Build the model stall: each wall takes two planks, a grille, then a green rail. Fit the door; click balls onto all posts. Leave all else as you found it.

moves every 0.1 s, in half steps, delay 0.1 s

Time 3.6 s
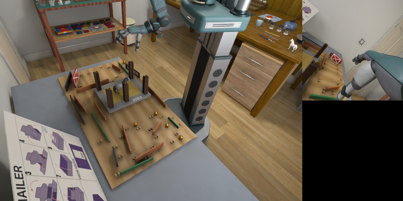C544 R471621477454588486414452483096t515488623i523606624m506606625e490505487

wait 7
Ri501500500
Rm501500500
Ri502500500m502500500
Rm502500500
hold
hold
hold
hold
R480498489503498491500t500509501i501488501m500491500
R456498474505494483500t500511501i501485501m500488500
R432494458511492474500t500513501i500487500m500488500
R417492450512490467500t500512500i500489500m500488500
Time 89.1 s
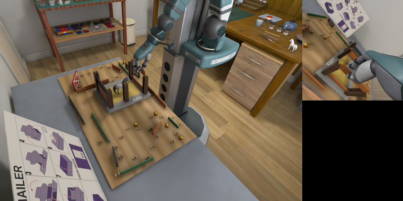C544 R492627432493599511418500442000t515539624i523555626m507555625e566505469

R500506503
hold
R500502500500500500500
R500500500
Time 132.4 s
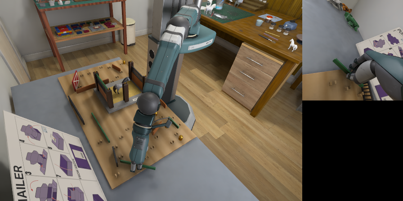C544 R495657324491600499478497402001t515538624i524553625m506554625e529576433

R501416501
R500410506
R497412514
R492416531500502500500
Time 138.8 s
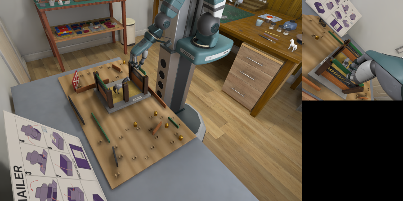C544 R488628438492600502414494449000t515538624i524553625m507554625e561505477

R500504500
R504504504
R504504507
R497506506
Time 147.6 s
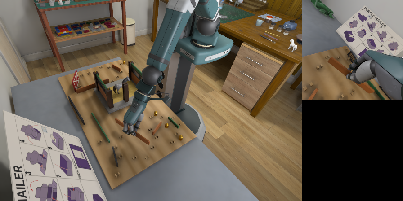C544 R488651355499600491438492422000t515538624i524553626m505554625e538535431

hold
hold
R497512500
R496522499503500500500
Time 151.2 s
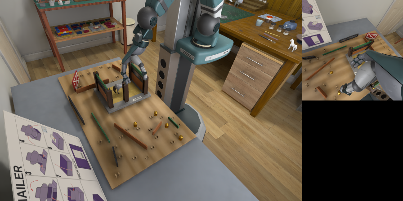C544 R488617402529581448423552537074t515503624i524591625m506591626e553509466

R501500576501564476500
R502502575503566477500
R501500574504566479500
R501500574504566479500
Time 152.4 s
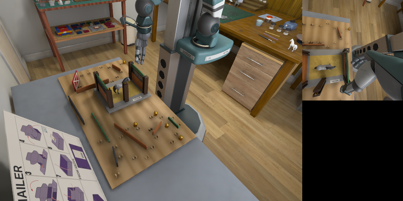C544 R489618436489580441514560579074t515503624i524591625m506591626e557506476

hold
R499504499
R499518499
R497538500
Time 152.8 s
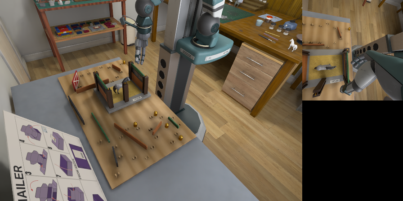C544 R489620436490580441514560579074t515503624i524591625m506591626e556506475

R497550500
R500556500
R503556500
R501556501
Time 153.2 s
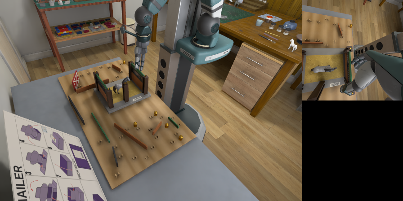C544 R488630436490580441514560579074t515503624i524591625m506591626e551508472

R500550500
R500542500500498500500
R501526501500484500500
R503510503500468500500
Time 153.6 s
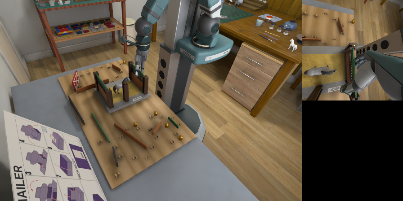C544 R488639436491580441513560579074t515503624i524591625m506591626e544511469

R504500504500460500500
R504498504500460500500
R504500504500460500500
R504500504500460500500
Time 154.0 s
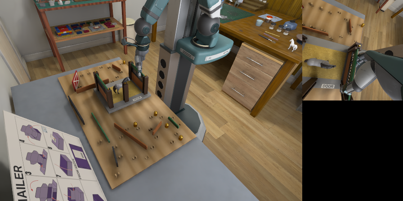C544 R490640437508580440491560579074t515503624i524591625m506591626e542512469

R504500504500462500500
R503500506500462500500
R502500510499470501500t496501500
R499500510500476500500t491501500
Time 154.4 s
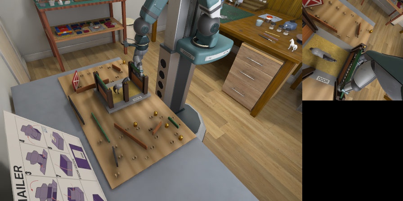C544 R491640438523580444470560574074t524502625i523591625m506591626e542512470

R496500510500476500500t489500500i501500500
R496500510500474500500t487499499
R494500511500474500500i503500500
R493502510500474500500t484498499
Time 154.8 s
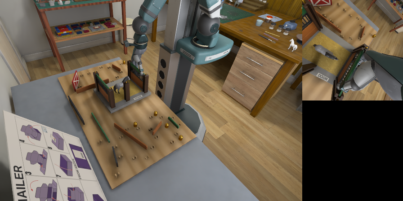C544 R491640440531580448460560569072t526504624i522592625m506591626e541512471

R493502507500472500500t483497499
R493502504499472501500t481497499i504499500
R497502503499478501500t479497499
Rt477497499i505498501
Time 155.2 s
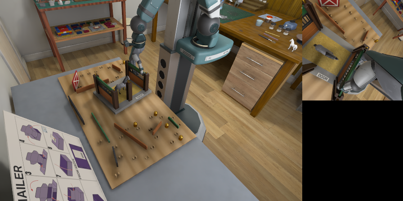C544 R490640442537580452452560564073t526504624i521592625m506591626e540513471

R500500500500490500500t476497499
Rt474497498
R501502499t472497497i506497500
Rt482499498i504500500
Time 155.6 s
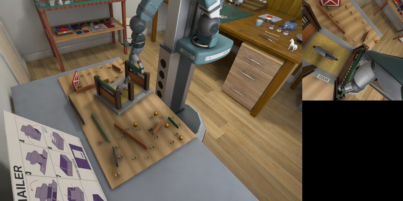C544 R490640442538580453452560564073t521504625i522592626m506591626e540513471

Rt491504499i503498500m500497499
Rt494508500i502496501m500495500
R497502500499482501500t494506500m500497499
R494502500499472501500t493504500i502496500m500499500
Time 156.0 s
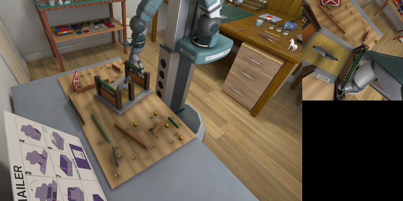C544 R490640442538580453451561563070t523505625i521592625m506588625e540513471

R490502499499468501500t491502500i503497500m500502500
R487502499499466501500t489501500
R489502500499464501500t487500500i503499500m500502500
R492502500499464501500m500502500
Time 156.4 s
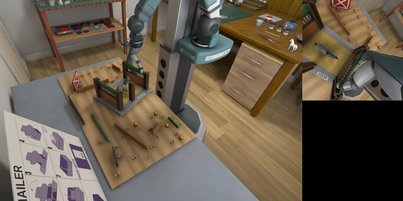C544 R488640443545580460441560554070t529504624i521591625m506589625e538513471

R490502499500466500500
R490502499500468500500t485500500i503500500
R492502500500468500500
R490502499500468500500
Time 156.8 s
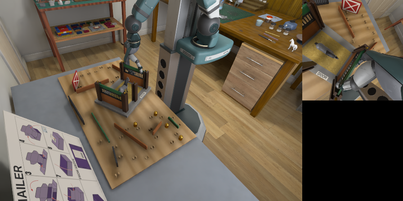C544 R486640443551580468433560543071t530504624i521591625m506590625e536514471

R490500499500468500500t485499501
R490500499500468500500
R489502497500470500500
R487502496500470500500
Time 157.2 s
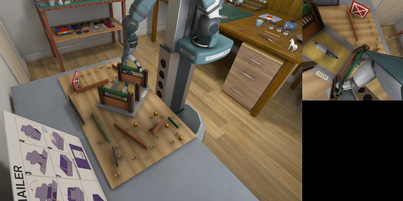C544 R484640443556580476427561532072t530504624i521591625m506590625e535515470

R484502496500470500500
R483502495500468500500
R483502495500468500500
R480502495500470500500
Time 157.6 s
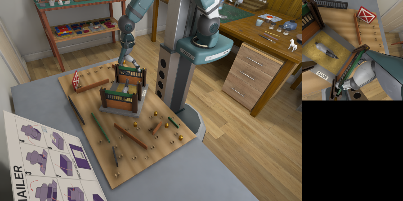C544 R481640443559580485423561521072t530504624i521591625m506590625e532517470

R484502493500476500500
R490502496
R493502496500488500500
hold
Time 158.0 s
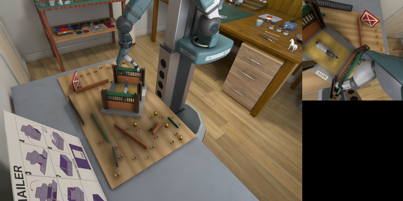C544 R480640443559580489422560515072t532504624i520590625m506590625e531518469

hold
R483500495500476500500
R473500493500464500500
R465502493501456499500
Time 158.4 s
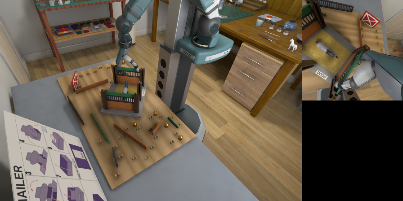C544 R479640443559580491421560511072t534503624i520590625m506590625e530518469

R462502493501456499500
R470502499501458499500
R476502499501460499500
R477502500500464500500
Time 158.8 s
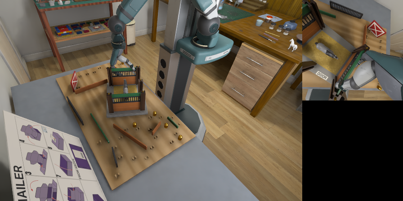C544 R471640443560580507421560490072t531504624i521590625m506590625e525522467

R477502500500468500500
R477502500501470499500
R477502500501470499500
R479502499500470500500
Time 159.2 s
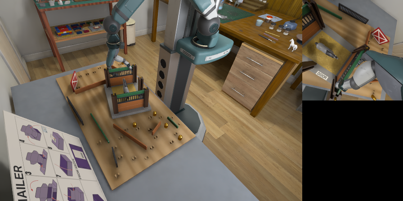C544 R467640443558580517423560477072t531504624i521590625m506590625e522525467

R480502497500470500500
R480502497501470499500
R480502497501470499500
R483502497500474500500
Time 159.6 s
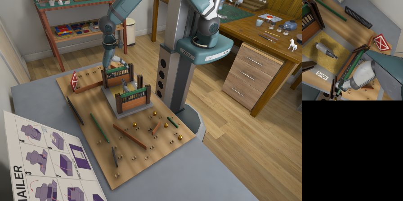C544 R463640443555580525427560467072t531504624i521590625m506590625e521527466

R487502496500478500500
R490502496501480499500
R491502497501482499500
hold
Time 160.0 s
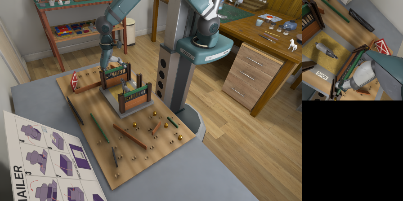C544 R460640443552580530431560460072t531504624i521590625m506590625e519528465

hold
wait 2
R501502499500502500500
R501502499500514500500
R501502499501520499500
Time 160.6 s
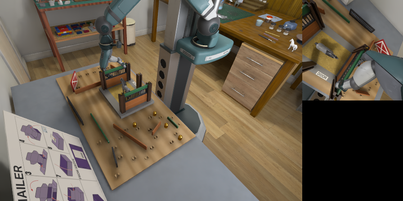C544 R460640443553580528429560462072t528503625i522590625m506590625e519528465

R501502499501522499500
R501502499500524500500
R503502497500526500500t493500499m500501500
R503500497500528500500t494500499i501502500
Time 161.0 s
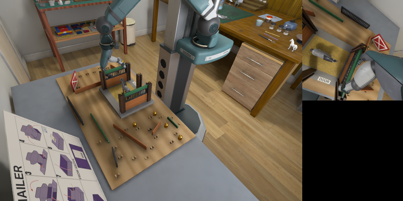C544 R460640442557580520425560473073t520503625i523590625m506590625e519528466

R500500497500522500500t495500499
Rt498500500
Rt501500500
R500500500500500500500
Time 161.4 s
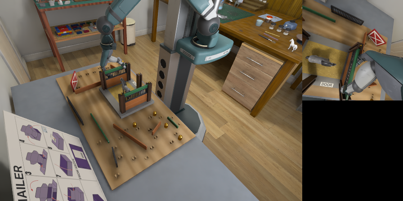C544 R461640441559580511422560485074t513503624i524592625m506591625e519528466

R501500499500510500500i500499500
R504500499500524500500
R504500499500530500500
R503500497500530500500
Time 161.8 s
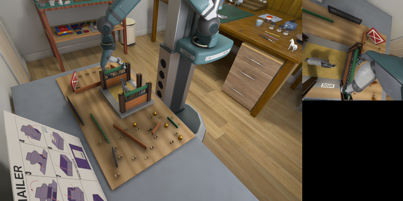C544 R461640441560580505420560493073t515503624i524591625m506591625e520527466

R500500497500530500500
R500500497500528500500
R501500499500520500500
hold
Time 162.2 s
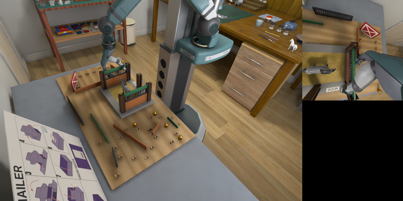C544 R461640440560580493421560510073t515503624i524591625m506591625e520527467

hold
R500474500
R500446500
R500426500
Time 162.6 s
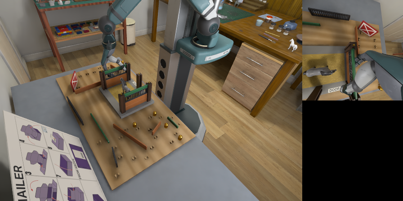C544 R461638439560580491421560511073t515503624i524591625m506591625e521526467

R500422500
R500428500
R500440500
R500466500
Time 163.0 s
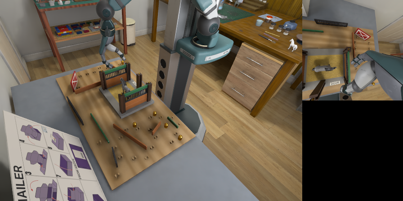C544 R461623439559580491421560511073t515503624i524591625m506591625e527520469

R500488500
hold
hold
R493496496500486500500t500513500i500487500m500488500
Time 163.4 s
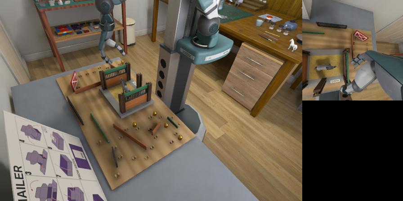C544 R461619439560580492421560511073t515503624i524591625m506591625e529519469

R484492493500470500500
R474494489500452500500t500513500i500487500m500488500
R467498488500438500500t500510500i500488500m500488500
R464500485500432500500t500509500i500488500m500488500
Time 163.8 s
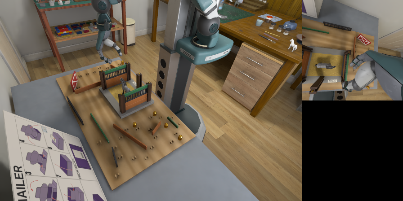C544 R458617439560580503420560495050t515515624i524578625m506580625e526521468

R464500485499430501500t500509500i500488500m500488500
R466500486499428501500t500509500i500495500m500495500
R467500488499428501500t500509500i500495500m500495500
R469500486500428500500t500501500i500498500
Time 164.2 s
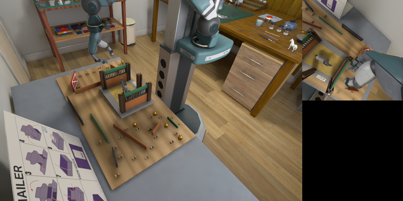C544 R451617437550580532432560457026t515525624i524565625m506567625e520528464

R469500486500428500500t501510497i499492498m500492497
R469500489500428500500t500503499i500498499m500498499
R469500489500426503500t501512497i499495499m500495498
R469500489500426503500t500498501i500502501m500502501
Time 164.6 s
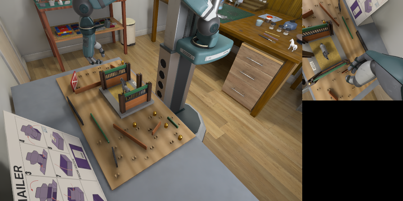C544 R443617435528580553462560429012t516533623i523560624m506561624e515533461

R469502489501428501500t500505499i500497500m500497500
R469504492501428501500t500497501i500501500m500501501
R469510492501428501500t499496501i501503500m500502501
R469522495501428501500t499495502i500504501
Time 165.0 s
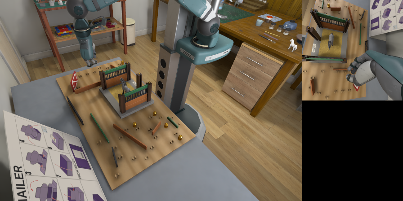C544 R435618433496580560503560420008t516536623i523559624m506560624e513538458

R469540495501432501500
R473562496501442501500
R480578497501454501500
R489588497500472500500
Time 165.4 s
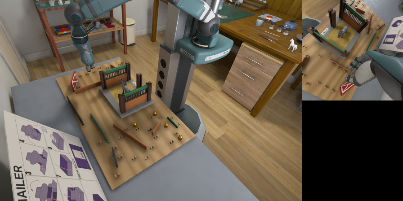C544 R427628432466580550542560432017t515531625i523563625m506563625e508546456

R494590500500486500500
R500580500
R500562500
R500534500
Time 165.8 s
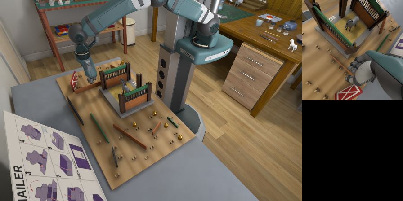C544 R426644431462580547548561437017t515531625i523563625m506563625e505552455

R500512500
hold
hold
hold
